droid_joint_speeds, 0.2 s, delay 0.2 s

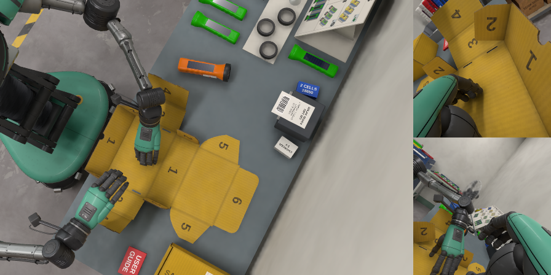R joints 65 43 -36 85 122 -69 -59, 567 -111 208, 10 60 -80, 10 79 60, 52, tips 15 13 125, 21 80 125, 4 81 125, -12 81 122, -27 81 109. L joints 67 28 -55 80 80 -71 -41, 570 41 16, 2 0 -100, -20 98 0, 87, tips 14 2 125, 21 -101 125, 4 -100 124, -13 -102 122, -28 -99 105. Torso joints 190. Base. Camera 829 -69 1339, -7 16 -99, 91 42 0

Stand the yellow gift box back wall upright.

[0.25, -0.18, -0.27, -0.28, -0.44, -0.08, -0.07, 0.71, -0.001, -0.005, 0.000, 0.000, 0.000, 0.000, 0.000, -0.004, 0.000, 0.000, 0.000, 0.000, -0.001, -0.002, 0.000, 0.00, 0.00, 0.00, -0.01, 0.00, 0.00, -0.01, 0.04, 0.000, 0.000, 0.000, 0.000, 0.000, 0.000, 0.000, 0.000, 0.000, 0.000, 0.000, 0.000, 0.000, 0.000, 0.000, 0.000, 0.000, 0.000, 0.00]
